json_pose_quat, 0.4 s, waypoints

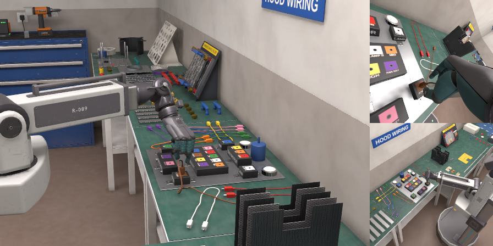R 553 145 87, -7 -4 -100, 61 -80 -1, 13, tips 15 26 122, 15 69 123, 6 37 89, -9 32 78, -18 32 70. Base. Camera 361 -1213 678, 14 94 -33, 99 -15 0
{"arm": {"position": [0.553, 0.145, 0.087], "rotation": [0.007, 0.947, 0.320, -0.042], "gripper": 0.013, "thumb": [0.015, 0.026, 0.122], "index": [0.015, 0.069, 0.123], "middle": [0.006, 0.037, 0.089], "ring": [-0.009, 0.032, 0.078], "little": [-0.018, 0.032, 0.070]}, "base": [0.000, 0.000, 0.000]}

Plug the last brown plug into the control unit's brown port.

{"arm": {"position": [0.553, 0.145, 0.090], "gripper": 0.012, "index": [0.014, 0.069, 0.123], "middle": [0.006, 0.037, 0.087]}}
